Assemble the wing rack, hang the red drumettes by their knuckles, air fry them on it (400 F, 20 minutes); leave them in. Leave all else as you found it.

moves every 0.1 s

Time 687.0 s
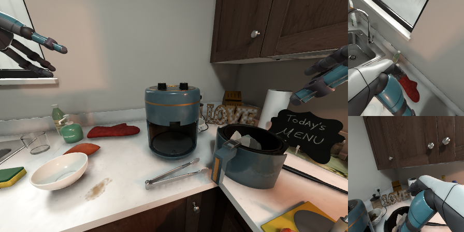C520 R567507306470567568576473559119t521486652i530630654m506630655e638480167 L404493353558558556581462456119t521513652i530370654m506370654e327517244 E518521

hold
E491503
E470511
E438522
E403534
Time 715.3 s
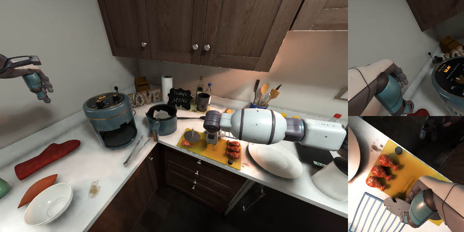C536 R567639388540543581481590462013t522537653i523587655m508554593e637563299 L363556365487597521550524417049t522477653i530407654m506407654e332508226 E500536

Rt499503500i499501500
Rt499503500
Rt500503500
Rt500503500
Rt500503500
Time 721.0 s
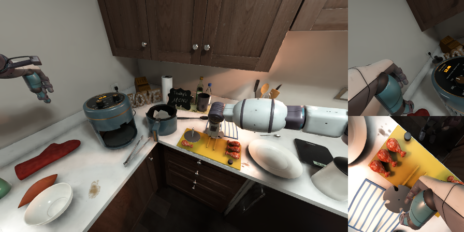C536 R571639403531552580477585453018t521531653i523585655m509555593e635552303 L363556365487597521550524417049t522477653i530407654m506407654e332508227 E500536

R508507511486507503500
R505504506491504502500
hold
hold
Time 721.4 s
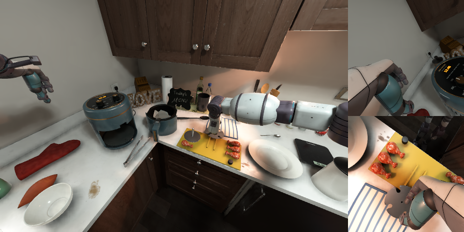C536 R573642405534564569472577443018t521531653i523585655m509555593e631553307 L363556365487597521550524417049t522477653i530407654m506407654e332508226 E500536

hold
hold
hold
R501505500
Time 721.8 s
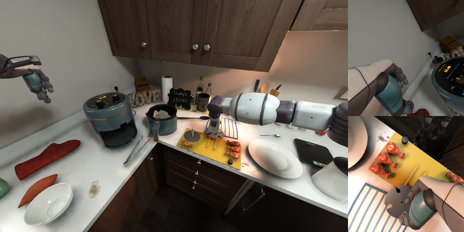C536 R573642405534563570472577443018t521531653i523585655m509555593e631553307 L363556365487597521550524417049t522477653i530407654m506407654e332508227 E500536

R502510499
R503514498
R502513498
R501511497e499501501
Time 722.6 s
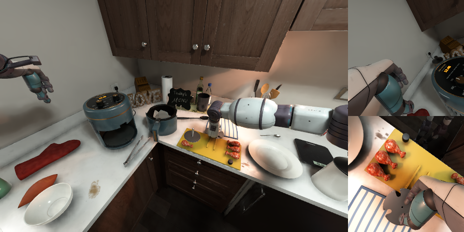C536 R574649403534563570472578444016t521531653i523581655m509555593e631555307 L363556365487597521550524417049t522477653i530407654m506407654e332508227 E500536

R497503493i499504500
R496502492i499506500
R496502491i499508501
R496501490i498509501
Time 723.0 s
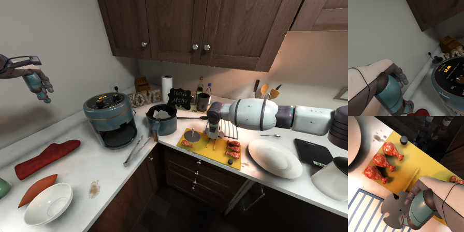C536 R572649400534563570472577443015t521531653i523579654m509555593e631555306 L363556365487597521550524417049t522477653i530407654m506407654e332508227 E500536

R496501490500500499500i498511501
R497502492i498512501
R497502493i498512501
Ri498513502
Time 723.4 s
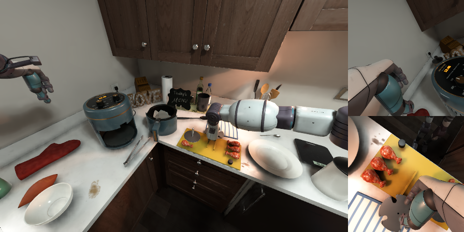C536 R570648398534563570473578444016t521531653i523580653m509555593e632555306 L363556365487597521550524417049t522477653i530407654m506407654e332508227 E500536

Ri498514502
Ri498515502
hold
Ri497516502
Ri497517502
hold
R500502499i497518502
R500500498
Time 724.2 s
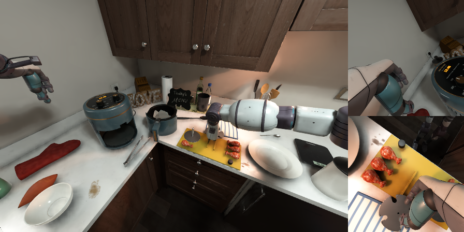C536 R570648398534563570473578444017t521531653i523583654m509555593e632555306 L363556365487597521550524417049t522477653i530407654m506407654e332508227 E500536

R500497499i497518502
R501495502i497517501
R504495508i498515501
R507498514i498511500
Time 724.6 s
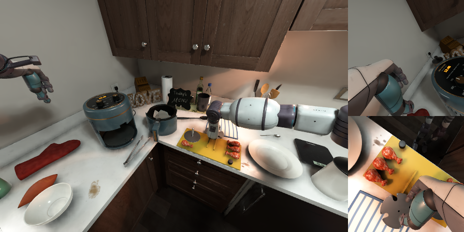C536 R571645399534563570473578443023t521531653i521594656m509555593e632554306 L363556365487597521550524417049t522477653i530407654m506407654e332508227 E500536

R509500519i499506500
R510502522i499502500
R510502520i500499500
R509503516i500496500e495499504
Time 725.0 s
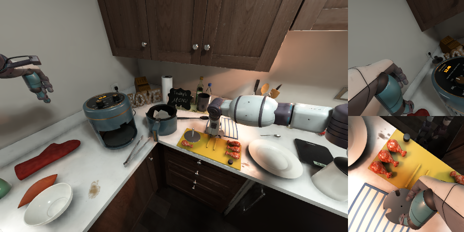C536 R575646407534563569472577443024t521531653i521596656m509555593e630555307 L363556365487597521550524417049t522477653i530407654m506407654e332508226 E500536

R506503512i501491499
R505504509i501490499
R503506506
R501507502
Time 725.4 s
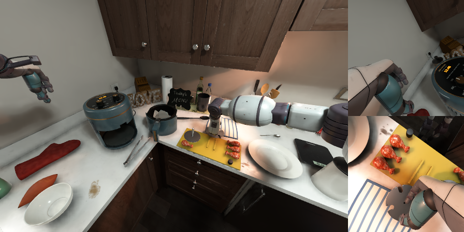C536 R577647410534563570472578443019t521531653i522586655m509555593e628555309 L363556365487597521550524417049t522477653i530407654m506407654e332508227 E500536

R500505500i500498500
R500505498
R499505498
R499505497
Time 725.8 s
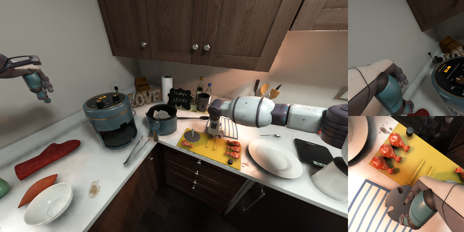C536 R576649410534563570472578443018t521531653i523584655m509555593e628556309 L363556365487597521550524417049t522477653i530407654m506407654e332508227 E500536

R498504497
R498503496i500502500
R498502495
R498501494i499505501
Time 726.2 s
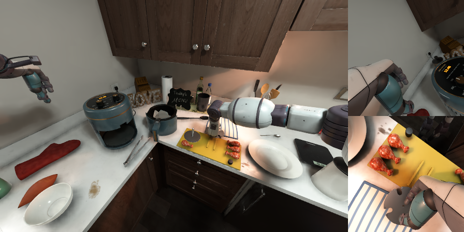C536 R576650408534563570473578443016t521531653i523581654m509555593e629556309 L363556365487597521550524417049t522477653i530407654m506407654e332508227 E500536

R497500493i499506501
R496500491i499507501
R496501491i499508501
R495501491
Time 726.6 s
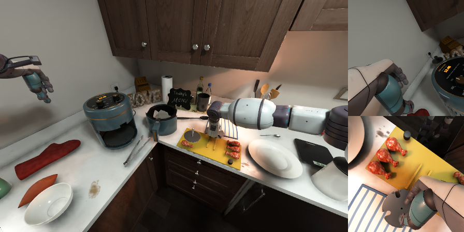C536 R574649405534563570473578444017t521531653i523582654m509555593e630556308 L363556365487597521550524417049t522477653i530407654m506407654e332508227 E500536

R496501493i498508501
Ri498509501
hold
Ri498510501
hold
Ri498510501
R499502499i498511501
R499501499
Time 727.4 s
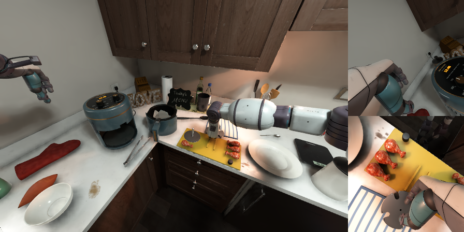C536 R573649404535563570473578444017t521531653i523583654m509555593e630556307 L363556365487597521550524417049t522477653i530407654m506407654e332508227 E500536

R499498498
R499494497i498511501
R498490496
R498487497500501501500
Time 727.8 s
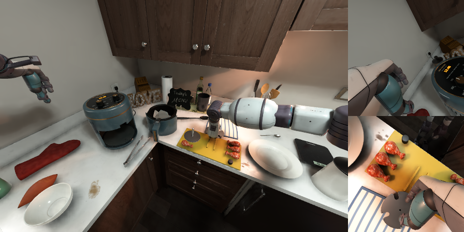C536 R573647402534563570473578443022t521531653i521592655m509555593e631555307 L363556365487597521550524417049t522477653i530407654m506407654e332508226 E500536

R499485500499508505500i500498500e502492499
R500484503498516509500i501493500
R501484507498524514500i501492499
R502485509497528517500
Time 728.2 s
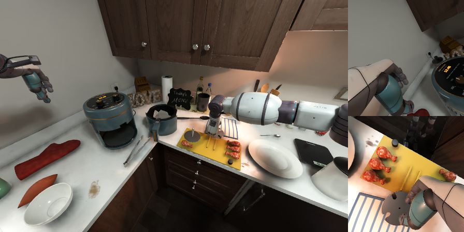C536 R573641403540568561454573449020t521531653i522588655m509555593e632553306 L363556365487597521550524417049t522477653i530407654m506407654e332508226 E500536

R503490509497531519500
R503495508497532519500i500499500e503505497
R503500507497532519500e504506496
R503500507497531519500
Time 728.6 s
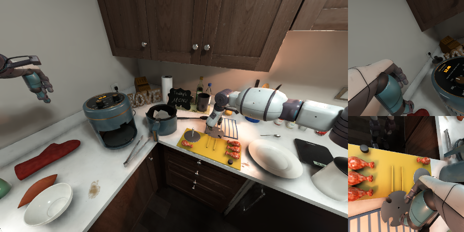C536 R574638405543581539420554475019t521531653i522586655m509555593e633555305 L363556365487597521550524417049t522477653i530407654m506407654e332508226 E500536

R503502507497531519500
R504503507497532519500
R505503508497532519500
R507504508497532519500e510509488
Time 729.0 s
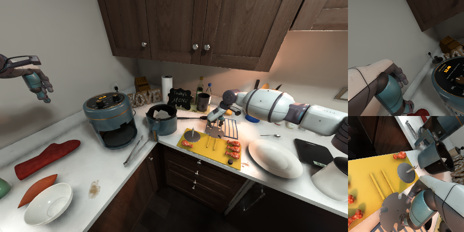C536 R575640407533593518406531513019t521531653i522586655m509555593e636560301 L363556365487597521550524417049t522477653i530407654m506407654e332508226 E500536

R507505508497531518500e510508488
R507504507497531518500e512508486
R506505506498529517500e512509485
R506505505498526516500e512508486
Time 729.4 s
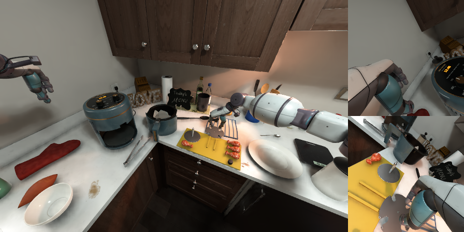C536 R577642410513599503415510552019t521531653i522586655m509555593e640563297 L363556365488597521550524417049t522477653i530407654m506407654e332508227 E500536

R505503505499520512500
R504504502499515509500
R501501501500508505500
hold
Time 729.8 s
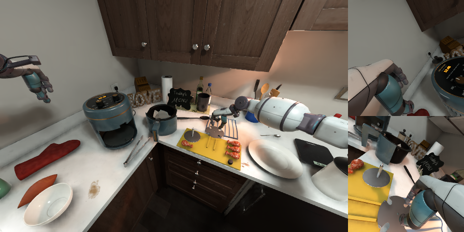C536 R578642411500600500428500570019t521531653i522586655m509555593e642565293 L363556365487597521550524417049t522477653i530407654m506407654e332508226 E500536

hold
R499501500
hold
hold
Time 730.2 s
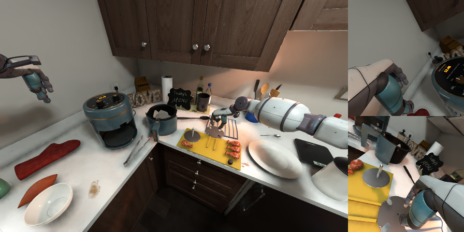C536 R578642411500600500428500570019t521531653i522586655m509555593e642565293 L363556365487597521550524417049t522477653i530407654m506407654e332508226 E500536

hold
Rt500491501i500512500m499501505
Rt498468501i499535496m498516528
Rt498447493i502558485m497557546
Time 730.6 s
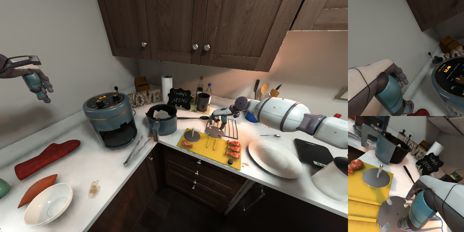C536 R578642411500600500428500570054t520511655i522609653m507562612e642565293 L363556365487597521550524417049t522477653i530407654m506407654e332508226 E500536

Rt500439478i505557478m498588534
Rt500457479i505534484m499587508
Rt499477483i506518488
Rt501492492m500522492
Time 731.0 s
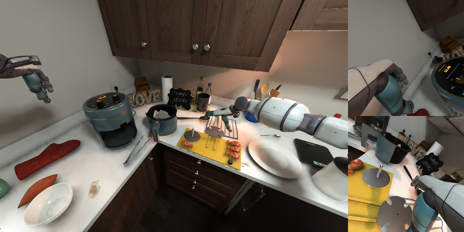C536 R578642411500600500428500570119t519458633i529657633m505657633e642565293 L363556365487597521550524417049t522477653i530407654m506407654e332508226 E500536

Rt502497496
Rt502499498
R500502500t501506506i500498502m500498502
R498507498500497500500t500512510i500494506m500494506
R497513496500494500500i500491509m500491509
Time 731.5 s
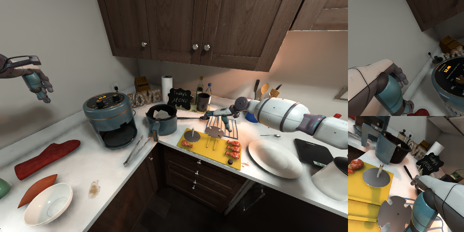C536 R577643410500600500427500569119t521461636i530657633m505658634e642565293 L363556365487597521550524417049t522477653i530407654m506407654e332508227 E500536

R496516496500493500500t500510507i500489510m500489510
R497516496500493500500t500507505i500489509m500489509
R496514496500493500500t500498500i500499500m500500499
R496512496500494500500t500494497i500501499m500500499
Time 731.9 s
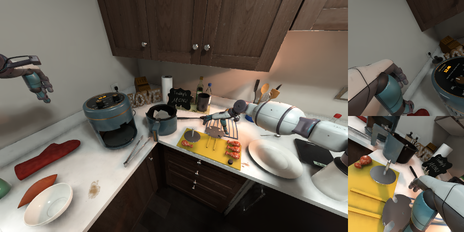C536 R576650409500600500421500561119t521471643i530646643m506646644e641569294 L363556365487597521550524417049t522477653i530407654m506407654e332508226 E500536

R497507498t500495497i500498502m500497502
Rt500502500m500496504
Rm500496503
Rt500505502i500498501m500499501
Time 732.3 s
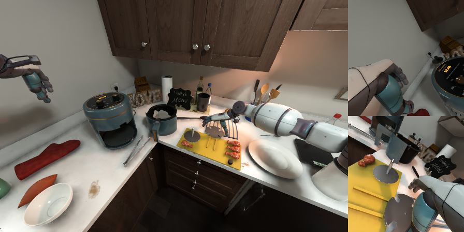C536 R575651408500600500419500559119t521469642i530644645m506644646e640571294 L363556365487597521550524417049t522477653i530407654m506407654e332508226 E500536

Rt500501501i500498501
Rt500503502i500496502m500498501
Rt500501501i500500499m500499500
R500504500500499500500t500500499i500501499m501500500
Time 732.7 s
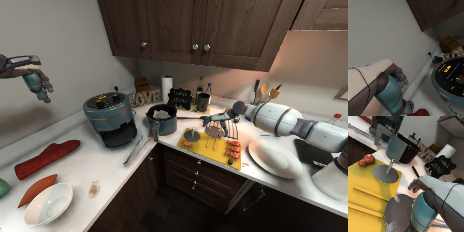C536 R575651408500600500419500559119t521472644i530642646m506643646e640571294 L363556365487597521550524417049t522477653i530407654m506407654e332508226 E500536

R500510500501498500500t500501500m500501500
R500515499501498501500i500501500
R500515499501498501500e497505501
R500512500e497503502
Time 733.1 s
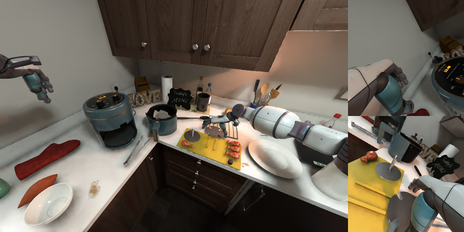C536 R575657408499600501418498557119t521473644i530643645m506644646e639573294 L363556365487597521550524417049t522477653i530407654m506407654e332508227 E500536

R499508500500499500500t500499500
R499508499
R499506500
R500504501
